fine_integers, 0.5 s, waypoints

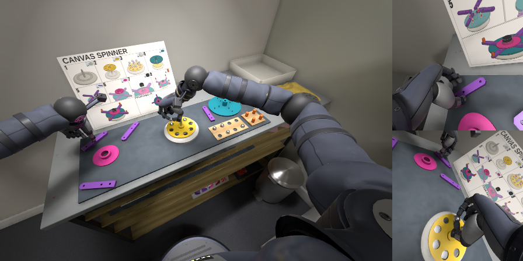R 577 -70 943, -1 -1 -100, 63 77 -1, 5, tips 17 32 106, 18 60 108, 7 44 67, -10 42 59, -22 41 54. L 633 266 900, 0 0 -100, -74 -68 0, 32, tips 15 -23 125, 24 -70 126, 6 -70 125, -10 -40 66, -21 -39 59. Base. Camera 126 -24 1361, 64 -22 -74, -32 -95 0
57657,-7034,94287,-10559,-29568,161,495,1735,3207,10636,1847,6041,10796,666,4363,6669,-1030,4151,5922,-2163,4092,5359,63302,26606,90029,-28747,12652,-12,3203,1475,-2315,12500,2410,-7048,12599,601,-6989,12545,-962,-3989,6612,-2124,-3905,5934,0,0,0

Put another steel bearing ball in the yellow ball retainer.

57659,-6401,90087,-10590,-29570,98,231,1730,3370,10521,1903,5676,10643,664,4364,6659,-960,4112,5979,-2085,4005,5418,63229,26574,90139,-28705,12723,0,3218,1452,-2243,12499,2412,-7041,12600,605,-7044,12550,-964,-3993,6626,-2078,-3941,5886,-23,0,-8
